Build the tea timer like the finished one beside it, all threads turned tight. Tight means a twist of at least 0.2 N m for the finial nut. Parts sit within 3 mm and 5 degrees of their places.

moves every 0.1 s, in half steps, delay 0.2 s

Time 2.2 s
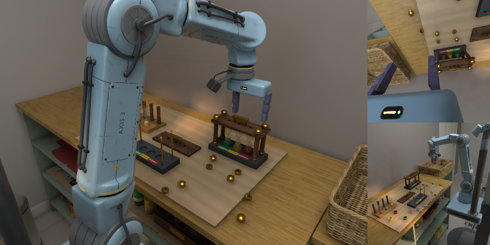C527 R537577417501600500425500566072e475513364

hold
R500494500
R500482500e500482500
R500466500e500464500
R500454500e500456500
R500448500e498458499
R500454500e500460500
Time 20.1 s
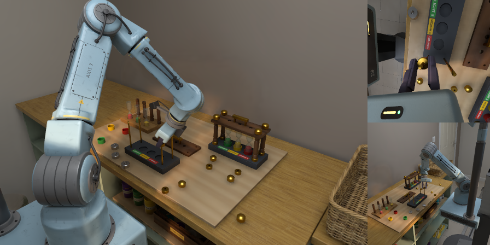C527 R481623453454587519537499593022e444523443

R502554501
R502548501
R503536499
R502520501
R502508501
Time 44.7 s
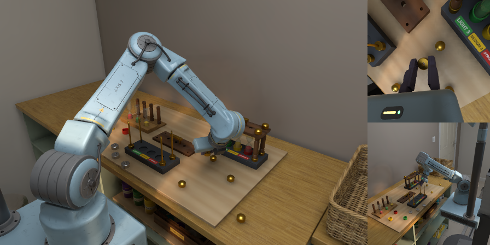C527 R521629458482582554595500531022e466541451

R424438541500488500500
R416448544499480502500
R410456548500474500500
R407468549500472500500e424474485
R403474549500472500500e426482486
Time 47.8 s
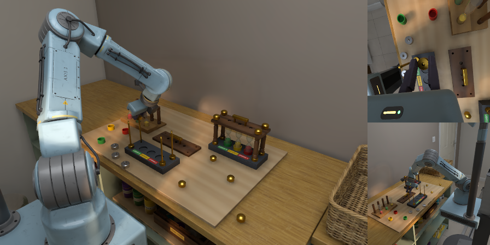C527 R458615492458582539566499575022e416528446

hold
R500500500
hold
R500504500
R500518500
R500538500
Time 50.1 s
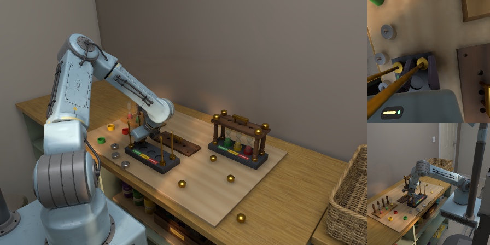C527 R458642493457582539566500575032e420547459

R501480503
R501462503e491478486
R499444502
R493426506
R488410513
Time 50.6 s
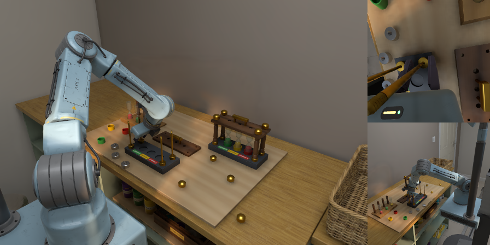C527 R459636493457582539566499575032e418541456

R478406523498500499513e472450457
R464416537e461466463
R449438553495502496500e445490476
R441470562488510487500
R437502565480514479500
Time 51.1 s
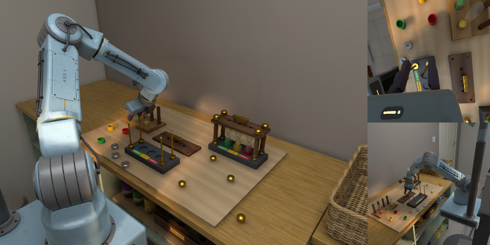C527 R452613500458583538567500575045e409531446

R438524564477516478500
R443538561477516478500
R444550559477516478500e438594525
R445558556476518480500e452600528
R450562551473518481500e472594527
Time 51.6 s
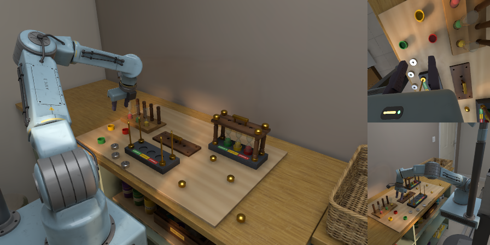C527 R437615516477594526575500566045e392544448

R456564545473516481500e488592530
R462568541475516481500e502592533
R470562531480514486500
R482550519484510491500
R490536509490508494500
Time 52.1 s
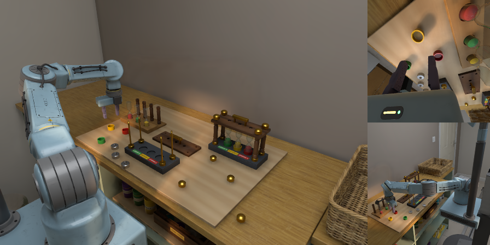C527 R423634530499600501585500552045e386574458

R496522505494504498500
R499508502498502499500
R503502499498500499500
R498500499
hold
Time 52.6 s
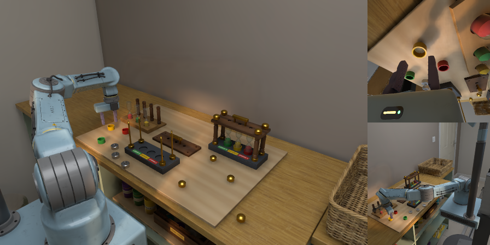C527 R421641532504600494588500548045e388580460

hold
R499516504502500501500
R498530506
R497532503
R496524500
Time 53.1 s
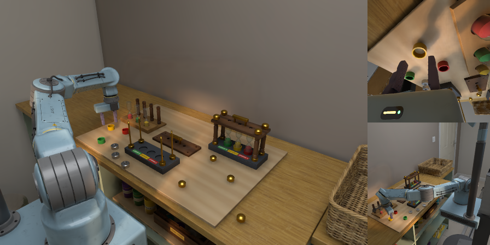C527 R421643532503600494588500548045e388582460

R496514499
hold
hold
R500498500500500500460
R500500500500500500460
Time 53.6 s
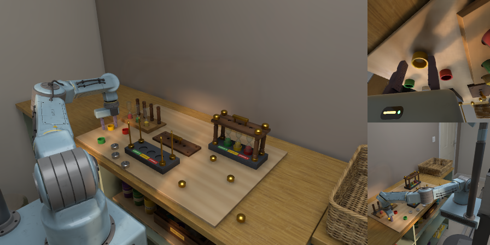C527 R420647533503600494588500548045e388584460

R498500499500500500460
R498500499500500500462
R500500500
hold
R500496500
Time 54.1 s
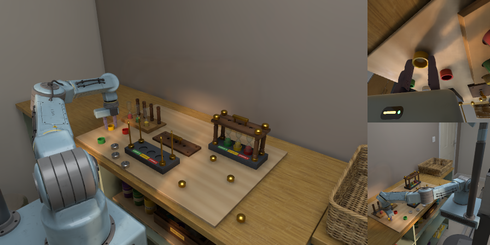C527 R420647532503600494588500548030e388584460

R501480498
R504460495
R512436486e495460491
R523418475
R535414460
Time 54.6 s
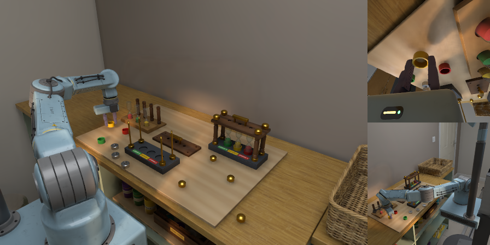C527 R421639531503600494588500548030e387578459

R544416449
R552424441
R558432435
R562440432e500442474
R562448430
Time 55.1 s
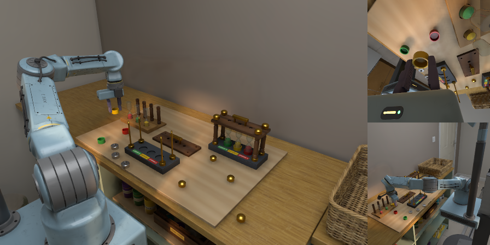C527 R434617517503600495588500548030e386558452

R566456425
R570464422
R571476420
R571488419
R571504419e519476495
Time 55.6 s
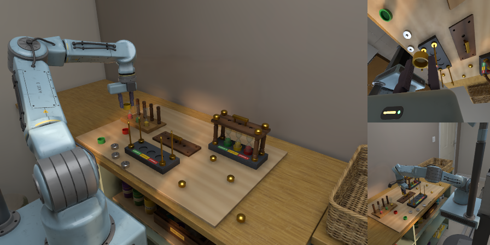C527 R450606498503600495588500548030e388546447

R572522421
R564546431
R554566440
R539582455
R527590470501500498500
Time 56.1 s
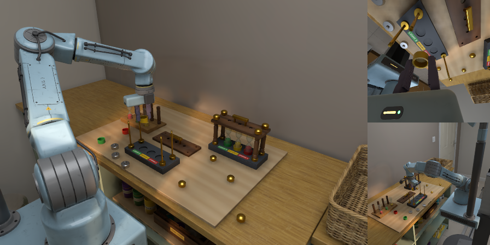C527 R470615476503600494588500548030e396541448

R516578483
R506560491e503542525
R501538498
R500520500
R500510500
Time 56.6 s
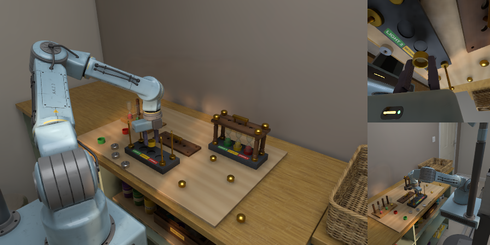C527 R474633471504600494588499548030e398550455

hold
hold
R500498500
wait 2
R496512499
R494526500
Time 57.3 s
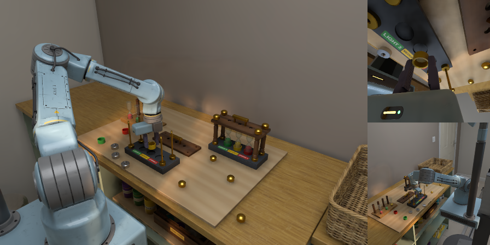C527 R474635472504600494588499548030e398552456

R496528500
R498522499
R498518499
R500514500
R500508500
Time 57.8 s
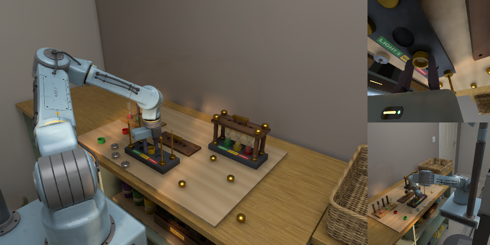C527 R473641471504600494588499548030e398557458

hold
hold
hold
R500500500500500500511
R502500501
hold
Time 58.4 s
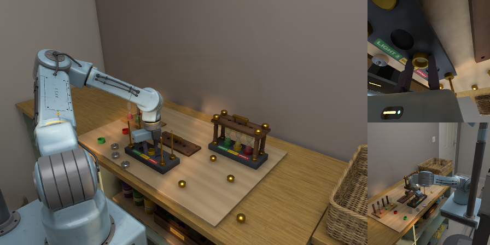C527 R473642471504600494588499548030e398557458

hold
R500494500
R501480503
R501460503502496501500
R499440504504490501500
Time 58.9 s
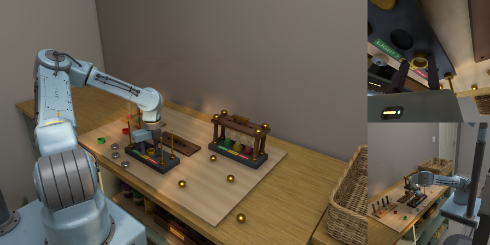C527 R473641471504600494588499548041e398556458

R491422505505482504500e497438464
R480408512505476504500
R463408522505474504504
R444418533507472505500
R427444542506472507500
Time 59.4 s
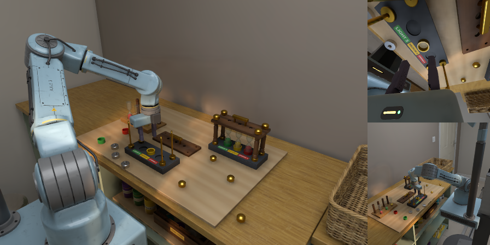C527 R470621474502600499579499561041e397538446

R413474549504472506500
R405498555504472506500
R406518553504472506500e461516489
R411532551504472506500
R411544551503472508500
